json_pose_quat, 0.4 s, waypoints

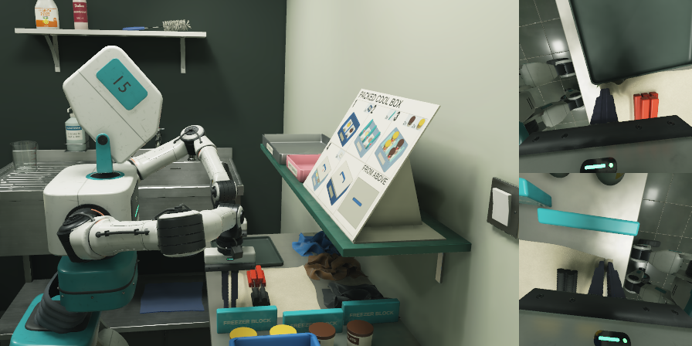R 393 -172 14, 0 0 -100, -100 3 0, 8. L 402 63 13, 0 0 -100, 100 -4 0, 0. Base. Camera 280 -1344 673, 15 96 -24, 99 -15 1
{"right": {"position": [0.393, -0.172, 0.014], "rotation": [0.002, -0.696, 0.718, 0.000], "gripper": 0.008}, "left": {"position": [0.402, 0.063, 0.013], "rotation": [0.001, 0.720, 0.694, -0.001], "gripper": 0.000}, "base": [0.000, 0.000, 0.000]}

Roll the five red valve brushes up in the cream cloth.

{"right": {"position": [0.393, -0.173, 0.010], "rotation": [-0.001, -0.694, 0.720, 0.000], "gripper": 0.004}, "left": {"position": [0.406, 0.063, 0.025], "rotation": [0.000, 0.719, 0.695, 0.002], "gripper": 0.022}}
